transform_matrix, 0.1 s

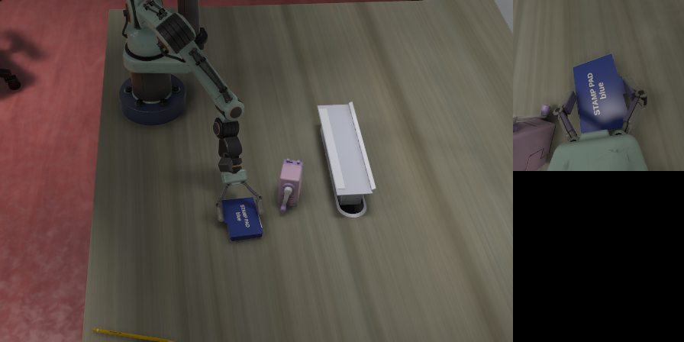R 407 233 22, 70 18 -70, 19 -98 -6, 77. Camera 1547 227 1311, -71 2 -71, 1 100 3
matrix: 0.692 0.186 0.697 0.407 0.087 -0.981 0.175 0.233 0.716 -0.060 -0.695 0.022; gripper: 0.077

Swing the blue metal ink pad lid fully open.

matrix: 0.694 0.187 0.695 0.406 0.139 -0.982 0.125 0.227 0.706 0.010 -0.708 0.013; gripper: 0.062
